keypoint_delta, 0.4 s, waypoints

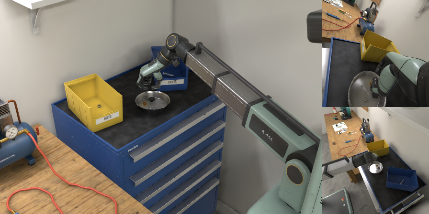R -51 866 1440, -2 100 0, -100 -2 -5, 5, tips 18 32 106, 18 61 107, 6 44 74, -10 40 66. Camera 973, 0 55 83, 100 0 0

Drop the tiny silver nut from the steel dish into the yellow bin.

R504558503505500502496500501t500499500i500501500m500500500r499500501
